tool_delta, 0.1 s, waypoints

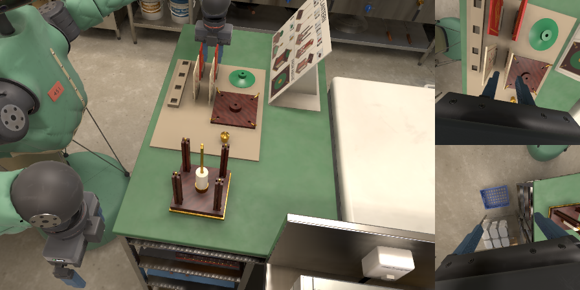R -210 620 225, 0 100 0, 7 0 100, 110. L 15 716 905, 0 100 0, 99 0 -14, 36. Base. Camera 896, 3 80 61, 100 -4 0

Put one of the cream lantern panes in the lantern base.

R501500500500500500500 L500500503500500500500 B500500500
